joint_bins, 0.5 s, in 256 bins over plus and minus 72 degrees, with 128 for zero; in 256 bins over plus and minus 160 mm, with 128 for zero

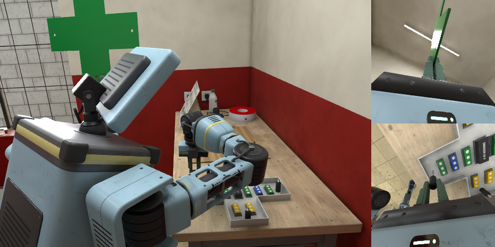R joints 113 14 -82 92 -90 98 43, 477 -16 118, 0 0 -100, 57 -82 0, 18. L joints 53 -11 25 137 -59 24 132, 345 343 477, 7 3 100, -87 -49 8, 4. Torso joints 439. Base. Camera -225 -650 635, 69 66 -32, 68 -73 -5

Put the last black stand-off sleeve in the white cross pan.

124 129 126 131 125 125 129 1 128 128 128 128 128 128 128 1 128 128 128 128
